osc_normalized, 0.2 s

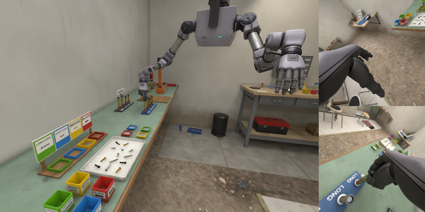R 375 -432 122, -2 0 -100, 80 60 -1, 11, tips 15 35 124, 22 61 125, 5 60 125, -12 41 57, -27 39 52. L 592 424 353, 0 0 -100, -100 0 0, 96, tips 15 12 123, 26 -105 124, 5 -106 125, -16 -106 122, -40 -102 103. Base. Camera 1376 327 464, -81 -50 -31, -53 85 2

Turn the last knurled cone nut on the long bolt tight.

[-0.006, 0.002, 0.000, -0.003, 0.010, -0.588, 1.00, 0.001, -0.007, 0.000, 0.000, 0.007, 0.002, 0.000, 0.000, 0.000, -0.001, 0.015, -0.009, -0.002, 0.007, -0.006, 0.000, 0.000, 0.000, 0.000, 0.000, 0.000, -1.00, 0.000, 0.000, 0.000, 0.000, 0.000, 0.000, 0.000, 0.000, 0.000, 0.000, 0.000, 0.000, 0.000, 0.000, 0.000, 0.000, 0.000, 0.000]
